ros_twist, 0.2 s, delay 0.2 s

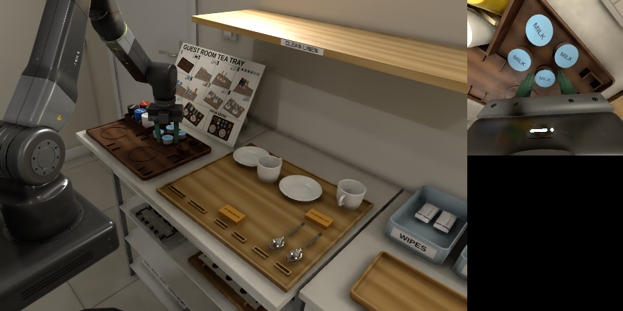R 530 125 891, 0 0 -100, 63 -77 0, 49. Base. Camera -119 -700 1459, 66 54 -52, 65 -76 4

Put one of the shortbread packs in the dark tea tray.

twist: {linear: {x: 0.002, y: -0.007, z: 0.065}, angular: {x: 0.00, y: 0.01, z: 0.09}}
gripper: {position: 0.049}
cmd_vel: {linear: {x: 0.000, y: 0.000}, angular: {z: 0.00}}
